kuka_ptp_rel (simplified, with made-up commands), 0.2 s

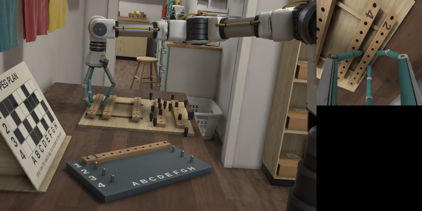R joints 79 36 -75 51 77 -88 10, 731 -413 35, 0 0 -100, 100 6 0, 55, tips 0 -34 199, 29 17 199, -29 17 199. Torso joints 333. Base. Camera 471 1026 453, 1 -96 -27, -100 -3 9

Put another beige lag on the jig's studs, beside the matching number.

GRIP(47.7)
SET_thumb({thumb_x 0.0, thumb_y 5.1, thumb_z 0.0})
SET_index({index_x -3.7, index_y -2.0, index_z 0.0})
SET_middle({middle_x 4.4, middle_y -2.3, middle_z 0.0})
